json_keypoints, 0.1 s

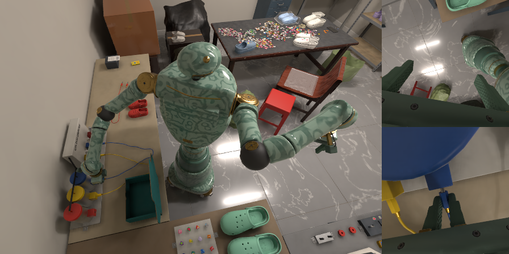R 469 -439 872, 6 -12 -99, -86 -51 1, 13. L 148 503 1306, 0 0 -100, 0 -100 0, 110. Base. Camera 626 174 1943, -54 -17 -82, -32 95 1
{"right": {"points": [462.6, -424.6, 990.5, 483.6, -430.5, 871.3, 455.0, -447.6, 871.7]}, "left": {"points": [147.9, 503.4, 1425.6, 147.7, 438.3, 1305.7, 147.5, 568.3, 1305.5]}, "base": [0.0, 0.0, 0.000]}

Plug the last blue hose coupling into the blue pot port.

{"right": {"points": [469.7, -436.4, 990.8, 486.2, -447.9, 872.1, 468.7, -458.4, 872.4]}, "left": {"points": [148.9, 502.3, 1425.9, 148.6, 437.2, 1305.9, 148.4, 567.2, 1305.8]}}
